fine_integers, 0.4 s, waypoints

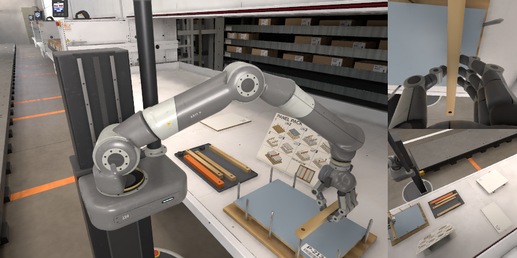R 357 630 715, 2 -1 -100, 100 4 2, 20, tips 0 -22 175, 30 21 177, 0 21 178, -30 21 178. Base. Camera 712 -158 1342, -78 49 -39, 54 84 -1
35715,62955,71545,21590,22518,180,2018,0,-2240,17536,3034,2106,17746,0,2108,17782,-3034,2111,17813,0,0,0

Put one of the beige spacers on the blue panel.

35710,63013,67901,21538,22468,230,564,0,-287,16737,3034,1105,17382,0,1007,17385,-3034,965,17424,-6,0,0
